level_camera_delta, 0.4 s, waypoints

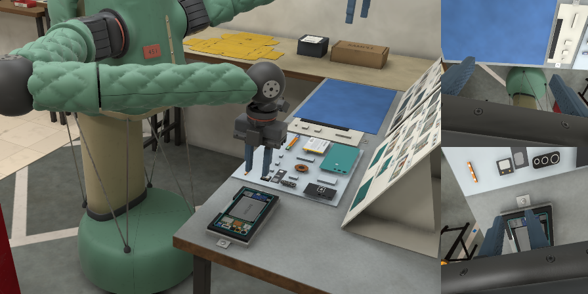R 103 531 916, 0 100 -1, 89 0 -45, 31. L 434 283 1445, 0 100 0, -60 0 -80, 110. Camera 600, 2 46 89, 100 -3 0

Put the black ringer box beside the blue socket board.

R529521555501500500500 L500500501500500500500
